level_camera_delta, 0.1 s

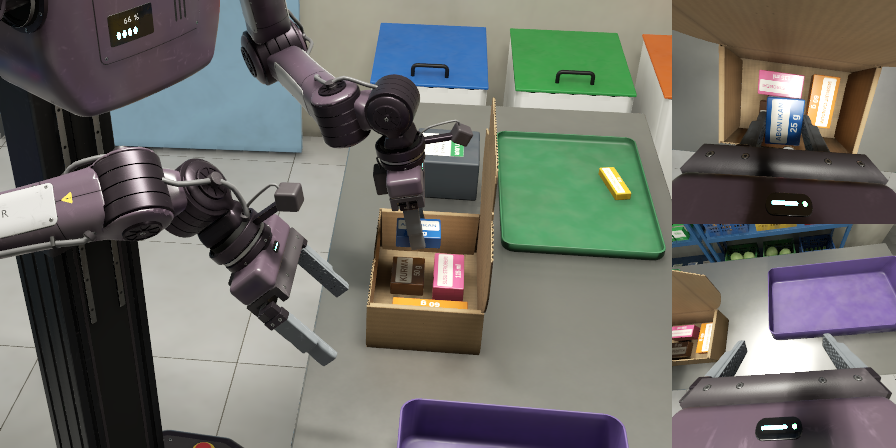R -6 715 874, 70 71 -8, -12 0 -99, 110. L 121 832 1220, 21 98 -1, -7 1 -100, 48. Base. Camera 944, 0 56 83, 100 0 0

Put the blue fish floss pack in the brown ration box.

R499500500500500500500 L509500444499503500491 B500500500
